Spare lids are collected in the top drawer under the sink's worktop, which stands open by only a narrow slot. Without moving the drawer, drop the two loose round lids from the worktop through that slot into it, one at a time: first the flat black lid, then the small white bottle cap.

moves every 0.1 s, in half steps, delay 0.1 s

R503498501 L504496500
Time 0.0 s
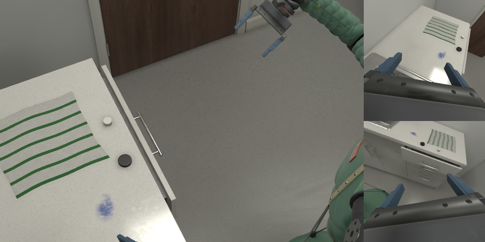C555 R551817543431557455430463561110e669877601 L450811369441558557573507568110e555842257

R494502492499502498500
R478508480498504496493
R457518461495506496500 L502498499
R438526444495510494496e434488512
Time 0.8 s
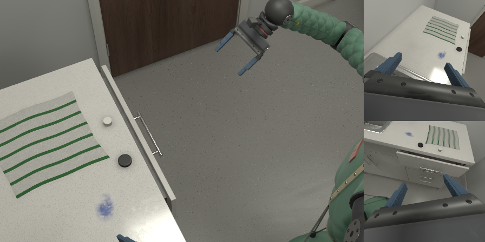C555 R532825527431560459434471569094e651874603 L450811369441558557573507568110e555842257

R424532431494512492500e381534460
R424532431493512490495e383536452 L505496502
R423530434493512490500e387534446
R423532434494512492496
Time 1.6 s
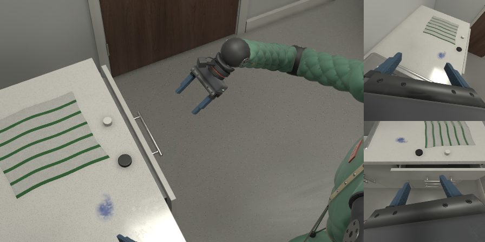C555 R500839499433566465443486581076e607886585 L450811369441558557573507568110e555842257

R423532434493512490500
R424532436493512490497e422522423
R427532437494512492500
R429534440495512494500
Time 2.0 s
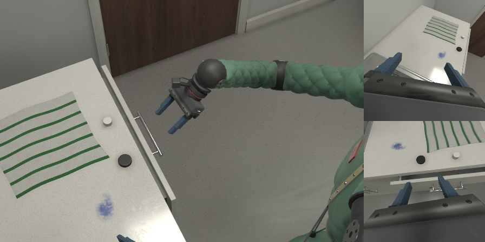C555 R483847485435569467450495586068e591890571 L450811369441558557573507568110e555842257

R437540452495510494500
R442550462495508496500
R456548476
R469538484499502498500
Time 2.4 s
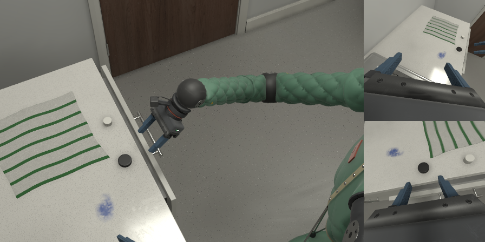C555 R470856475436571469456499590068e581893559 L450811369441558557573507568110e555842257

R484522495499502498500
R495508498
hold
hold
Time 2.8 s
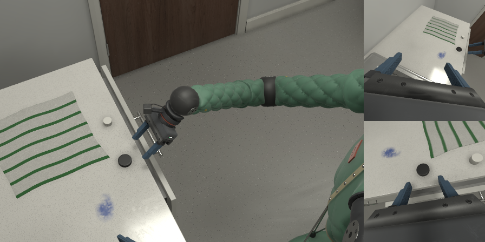C555 R466861473437571469456500590068e580894556 L450811369441558557573507568110e555842257

hold
R503496501
hold
R505494502
hold
R504494503
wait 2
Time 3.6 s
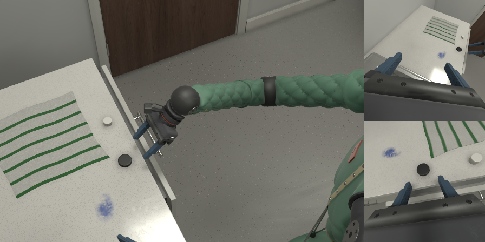C555 R466860474437571469456500590068e580894556 L450811369441558557573507568110e555842257

R487504493
R469514484
R450526474
R444530470e471506457
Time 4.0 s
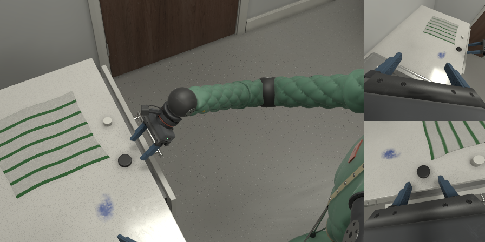C555 R463862472437571469456500590068e579894554 L450811369441558557573507568110e555842257

R457526477
R475518486
R495506498
R500500500
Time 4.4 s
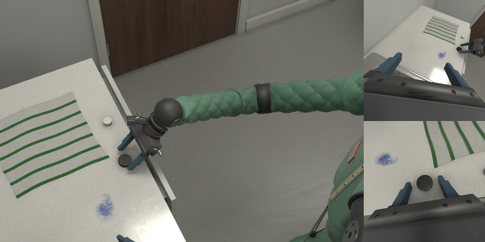C555 R454868467437571469456500590068e575895548 L450811369442558557573507568110e555842257

hold
R503498501501500502470
hold
hold
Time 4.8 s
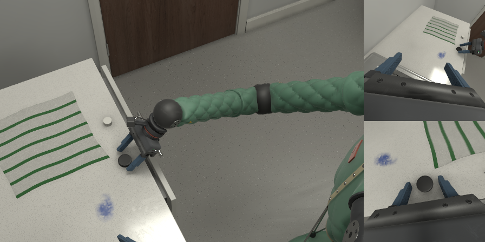C555 R454868467436571469456500590068e575895548 L450811369441558557573507568110e555842257

R503496501
hold
hold
R503496501500500500494
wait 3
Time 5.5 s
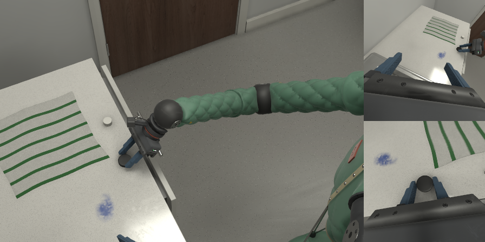C555 R454868467436571470456499590042e575895548 L450811369441558557573507568110e555842257

R505494504502500495500
R508488507504500487500
R516484519509500478500
R523484531513500473500
R535486550516500469500
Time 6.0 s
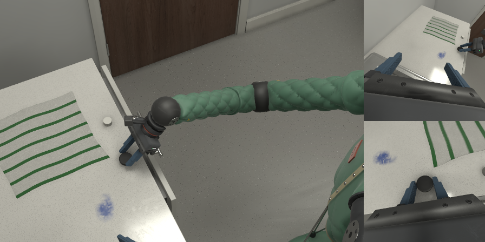C555 R455867468443577472456500590042e572892549 L450811369441558557573507568110e555842257

R542488559516500469500
R544492563514500470500e488442551
R539496559514500470500e486420568
R528496546516500469500e474408558
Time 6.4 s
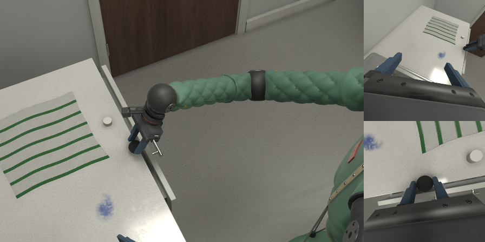C555 R462865479460590481456500590042e569882557 L450811369441558557573507568110e555842257

R516500528515500468500e463414533
R509500513516500465500e453414513
R506502508516500465500e452420502
R505508506517500467500e453424495
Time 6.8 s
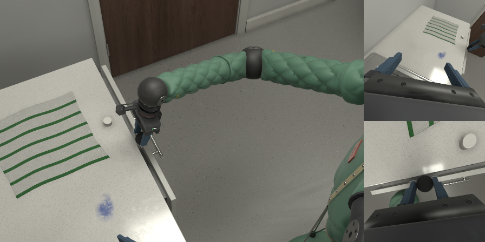C555 R466866486482598491456500590042e563864566 L450811369441558557573507568110e555842256

R505514504515500468500e459436490
R504516503511500474500e466450486
R503514501509500482500e475466486
R503508501e483482489
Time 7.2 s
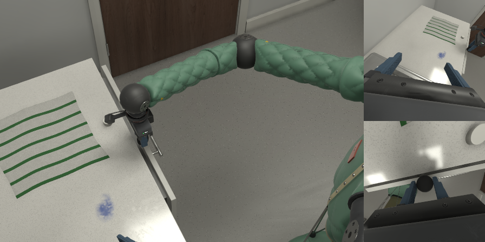C555 R466869487504600502456500590042e555851566 L450811369441558557573507568110e555842257

R503502501
R505498502500500500500
hold
R503498501
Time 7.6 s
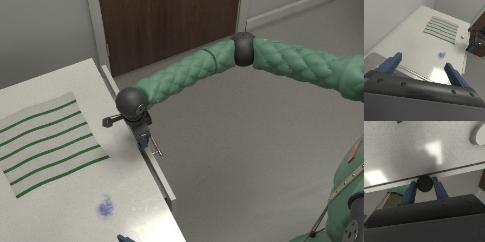C555 R467870487508600504456500590042e554848566 L450811369441558557573507568110e555842257

R500504500e492494493
R499512498e492486497
R499518498e493476504
R497522499e491470505
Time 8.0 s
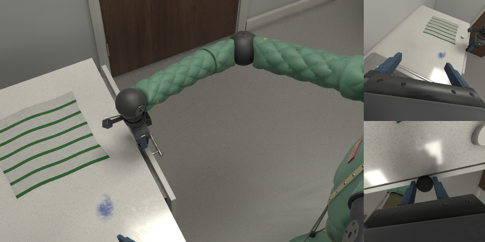C555 R466872486508600504456500590042e554847566 L450811369441558557573507568110e555842257

R498516501e493472504
R500510500500500500517e493482499
Re494490497
hold
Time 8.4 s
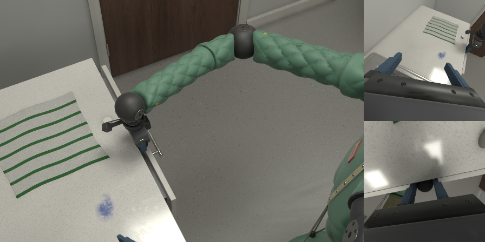C555 R465876486508600504456500590042e553841568 L450811369441558557573507568110e555842257

hold
hold
hold
R505486504495500507500e504482512
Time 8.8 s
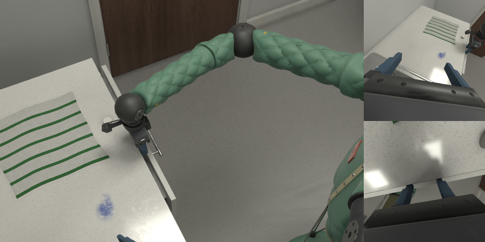C555 R465876486508600504456500590059e553840569 L450811369441558557573507568110e555842257

R507472510492500515500e517466532
R507456519489500526500e530472545
R504452525485500532497 L505496502
R492454536483500536500
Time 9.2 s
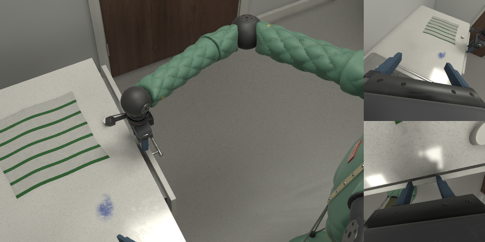C555 R466872488498600499456500590059e557835576 L450811369441558557573507568110e555842257

R479460542481500537494
R474468545481500537500
R469472545483500536500
R465478545483500536500
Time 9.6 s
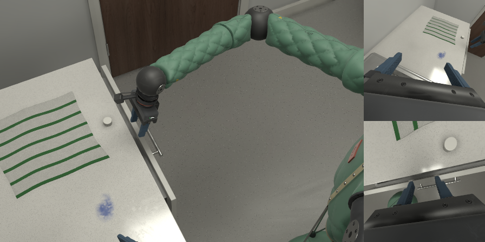C555 R462864495473595487456500590053e569837586 L450811369441558557573507568110e555842257

R461486543481500537500 L504496498
R459490539481500537500
R458492537483500536500
R466492531486500530500
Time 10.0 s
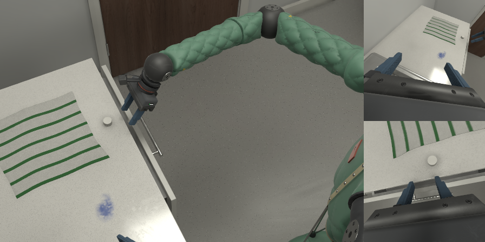C555 R454861504450583475456500590053e580843593 L450811369441558557573507568110e555842257

R475494522490500523500
R489496513
hold
hold
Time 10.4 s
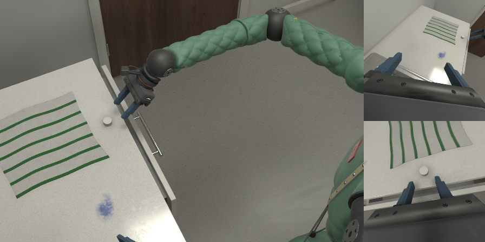C555 R448860509438572470456500590053e585848594 L450811369441558557573507568110e555842257

hold
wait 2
R490506494
R473516487
R457530477 L503498501
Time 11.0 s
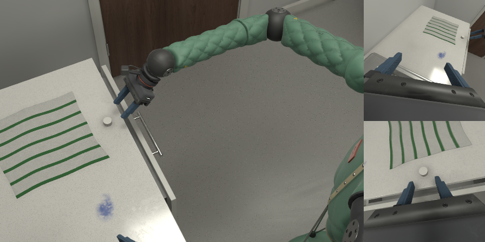C555 R448860509437572470456500590053e585848594 L450811369441558557573507568110e555842257

R451534476
R463530481
R481518490499500503500
R496506497
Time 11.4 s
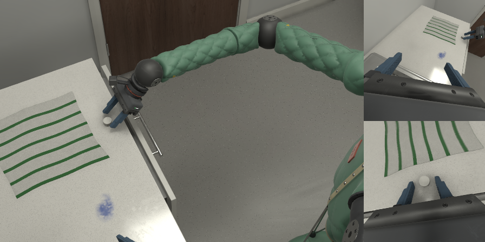C555 R438867504438572470456500590053e578852588 L450811369442558557573507568110e555842257

hold
R503496501
R501498502500500500471
hold
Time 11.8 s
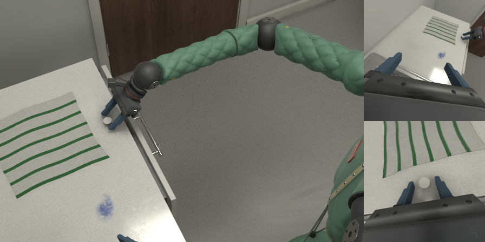C555 R438869504437571469456500590053e577852587 L450811369441558557573507568110e555842257

R503496501
L505496502
R503496501
hold
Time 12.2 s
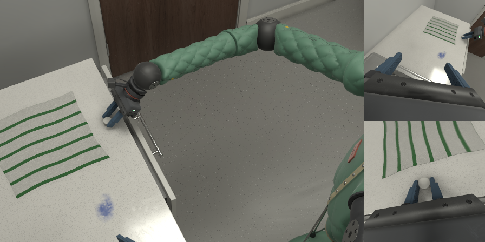C555 R437869504437571469456500590028e577852587 L450811369441558557573507568110e555842257

hold
R503496501500500500493
R503496501500500500504
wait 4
R506492503503500494500
R512488505508500485500
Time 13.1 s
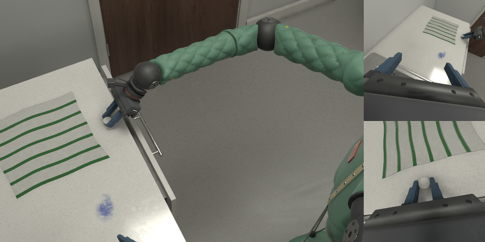C555 R437869504437572469456500590028e577852587 L450811369441558557573507568110e555842257

R526482511512500476500
R544486520515500468500
R560488530517500464500
R566494531518500461500
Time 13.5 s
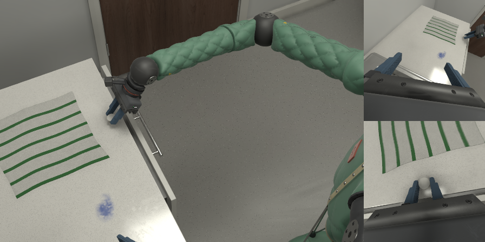C555 R442866506449583476456500590028e574845588 L450811369441558557573507568110e555842257

R558496529518500461500
R541500519518500461500
R522500509517500462500
R511502503518500461500
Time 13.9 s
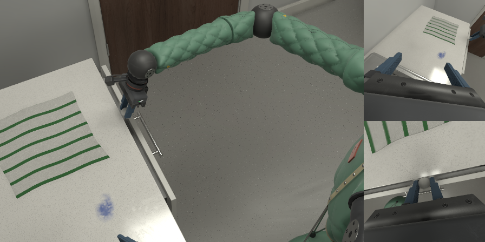C555 R453866511473595487456500590028e571837588 L450811369441558557573507568110e555842256

R504508503517500464500
R504514503518500466500
R504516503515500472500
R505516502511500478500
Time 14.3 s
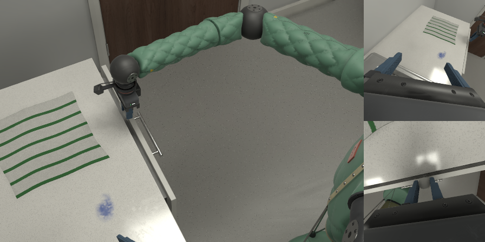C555 R454868512499600499456500590028e561831580 L450811369442558557573507568110e555842257

hold
R503502501503500496500
hold
hold
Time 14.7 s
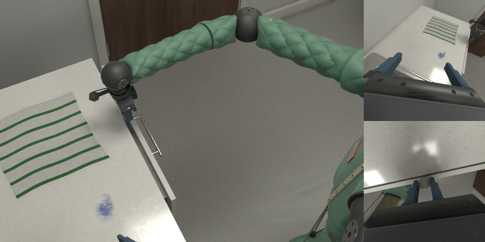C555 R454871512509600504456500590028e557830576 L450811369441558557573507568110e555842257

R500504500
R500510500
R500520500
R500522500
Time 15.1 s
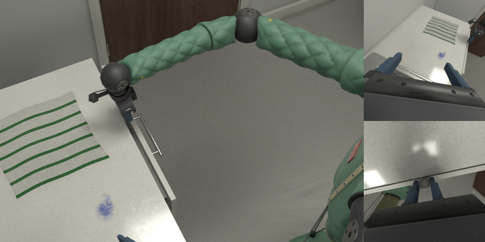C555 R454872511509600505456500590028e556830576 L450811369441558557573507568110e555842257

R500518500
R500510500500500500517
R500504500
hold
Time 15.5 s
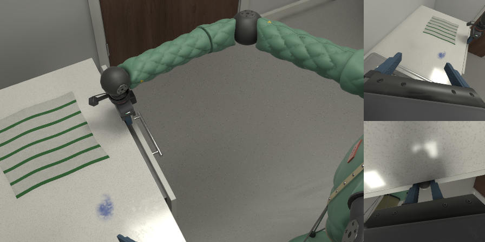C555 R453876511509600505456500590029e556832575 L450811369441558557573507568110e555842256

hold
hold
hold
R508484503497500506500
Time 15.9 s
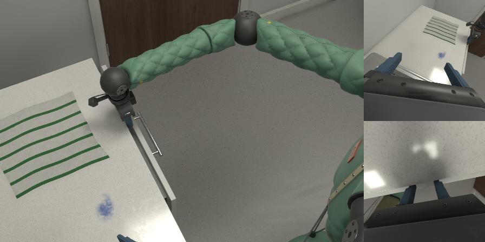C555 R453877511509600505456500590045e556832575 L450811369441558557573507568110e555842257

R512468505492500515503
R523452513488500524500
R532444515486500530509
R544448520483500533500
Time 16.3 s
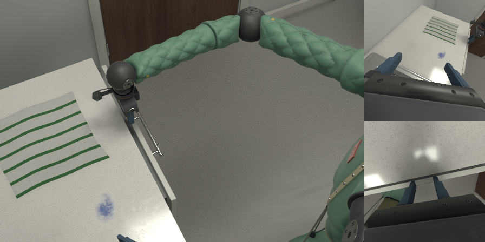C555 R455872512499600500456500590048e561832581 L450811369441558557573507568110e555842257

R550454524483500533506
R554458526483500533500
R554458526482500534506
R554460526482500534500
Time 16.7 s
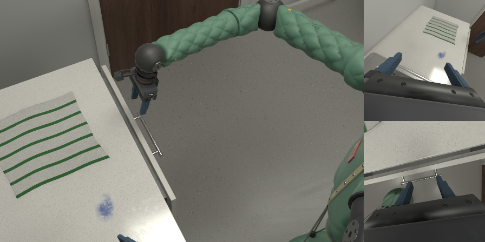C555 R464862517476596489457499590060e579834595 L450811369441558557573507568110e555842257

R554460526483500532506
R557460527483500533500
R554462526485498532503
R545468522487498527500
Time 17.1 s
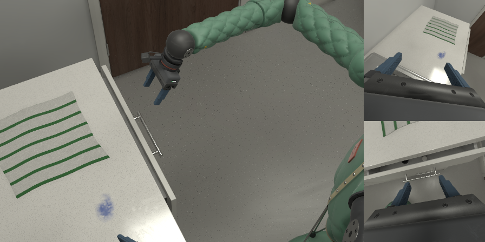C555 R475854522454586478457500590072e600837606 L450811369441558557573507568110e555842257

R531476516490500519500
R515486508494500510500
hold
R503498501
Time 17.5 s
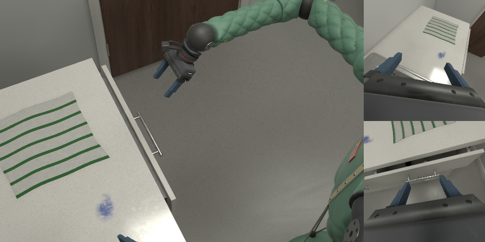C555 R482849525442577472456500590075e613839611 L450811369441558557573507568110e555842257

hold
hold
hold
R503496501
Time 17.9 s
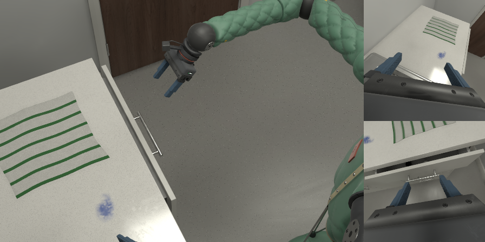C555 R482849525442576472456500590075e614839611 L450811370442558557573507568110e555842257

hold
hold
hold
hold
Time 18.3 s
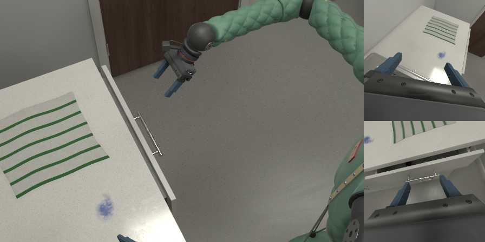C555 R482849525442576472456500590075e614839611 L450811369441558557573507568110e555842257

hold
hold
hold
hold
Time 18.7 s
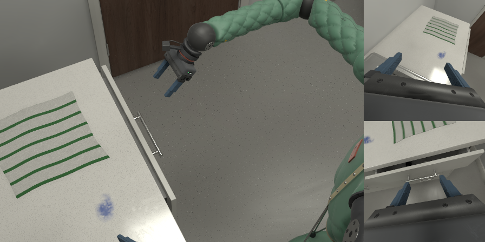C555 R482849525442576472456500590075e614838611 L450811369441558557573507568110e555842257

hold
hold
hold
hold
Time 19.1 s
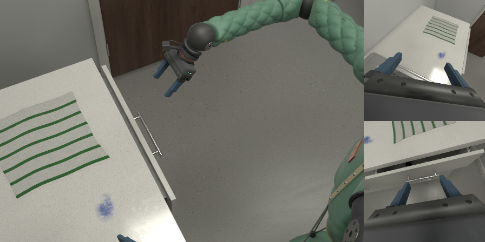C555 R482849525442576472456500590075e614838611 L450811369441558557573507568110e555842257

done
